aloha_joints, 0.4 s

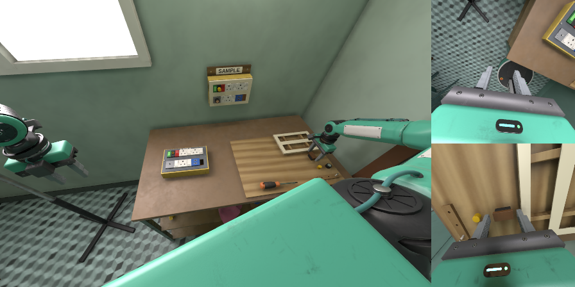R joints 58 92 -97 79 101 -52 -92, 350 -757 45, -1 0 -100, 96 -27 -1, 60. L joints 88 59 -81 119 93 -97 59, 497 276 317, 0 1 -100, -1 -100 -1, 48. Torso joints 704. Base. Head -24 49. Camera 126 -34 713, 60 -27 -75, -41 -91 0
[1.544, 1.033, -1.420, 2.074, 1.618, -1.695, 1.036, 0.44, 1.013, 1.608, -1.695, 1.371, 1.756, -0.913, -1.603, 0.55, 0.704, 0.000, 0.000, 0.000, -0.420, 0.848]

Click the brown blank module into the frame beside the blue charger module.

[1.544, 1.033, -1.420, 2.074, 1.618, -1.695, 1.036, 0.44, 1.010, 1.610, -1.696, 1.375, 1.755, -0.903, -1.601, 0.22, 0.704, 0.000, 0.000, 0.000, -0.418, 0.849]
